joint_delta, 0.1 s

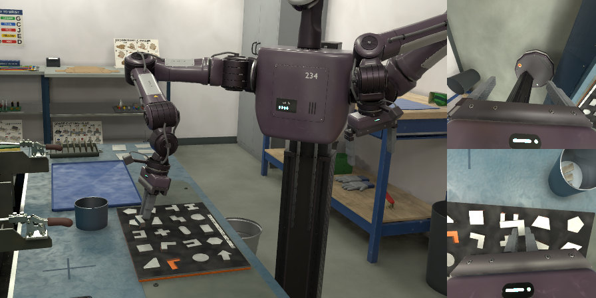R joints 95 67 -114 114 -70 -20 -4, 437 -339 66, 18 -16 -97, -66 -75 0, 14. L joints 164 46 -141 141 -73 49 -153, 268 235 281, -25 8 -96, 64 -73 -23, 110. Torso joints 686. Base. Camera 1620 347 621, -90 -35 -26, -37 93 4

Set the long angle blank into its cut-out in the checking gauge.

R483392526446483518568486 L501501500501500500500500 B500500500
